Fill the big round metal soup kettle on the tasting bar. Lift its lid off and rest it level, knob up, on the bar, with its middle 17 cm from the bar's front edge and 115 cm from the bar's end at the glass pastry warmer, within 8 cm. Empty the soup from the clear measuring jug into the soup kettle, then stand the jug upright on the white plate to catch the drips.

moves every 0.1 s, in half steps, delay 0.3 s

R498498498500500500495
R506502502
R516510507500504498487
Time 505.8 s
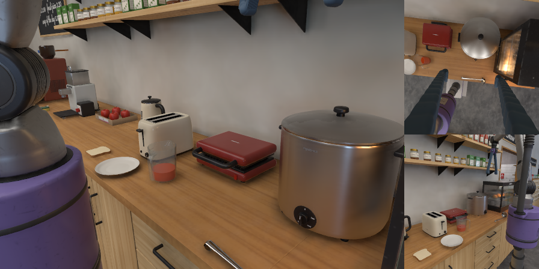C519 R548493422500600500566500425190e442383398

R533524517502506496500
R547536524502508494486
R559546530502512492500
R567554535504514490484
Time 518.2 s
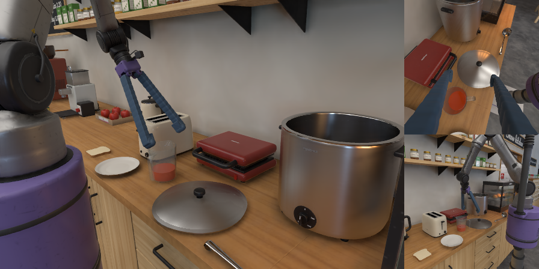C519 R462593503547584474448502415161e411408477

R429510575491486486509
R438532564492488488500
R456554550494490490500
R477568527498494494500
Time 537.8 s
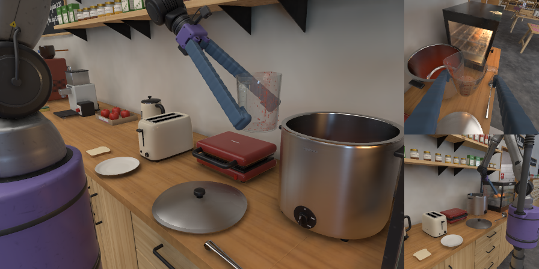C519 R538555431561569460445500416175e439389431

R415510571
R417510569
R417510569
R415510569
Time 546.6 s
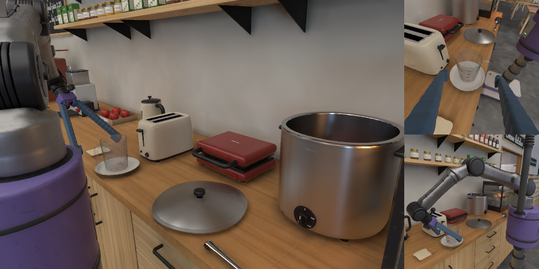C519 R378620558559571461445500417190e351483517

R488474506
hold
R498496500
hold
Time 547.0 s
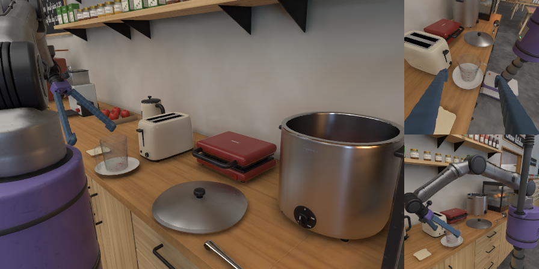C519 R373608561559571461445500417190e349480515

hold
hold
hold
hold
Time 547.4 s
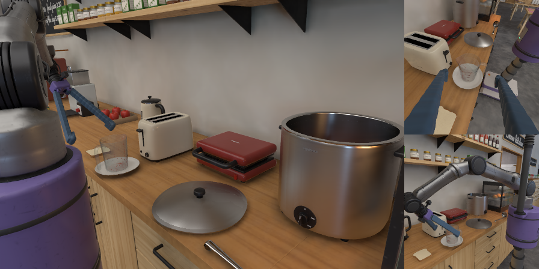C519 R373607562559571461445500417190e348481515

hold
hold
hold
hold
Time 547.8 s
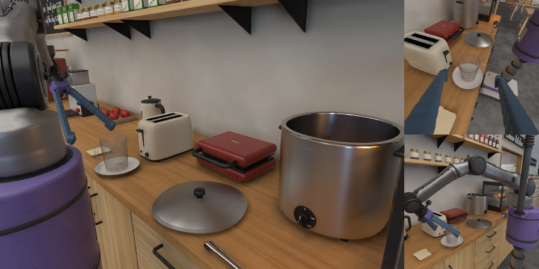C519 R373607562559571461445500417190e348481515

hold
hold
hold
hold
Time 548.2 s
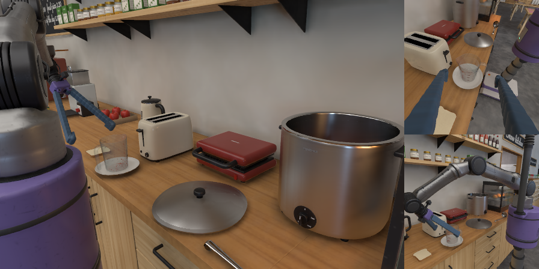C519 R373607562559571461445500417190e348481515

hold
hold
hold
hold
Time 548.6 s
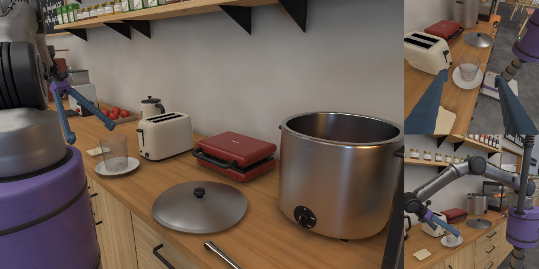C519 R373607562559571461445500417190e348481515

done
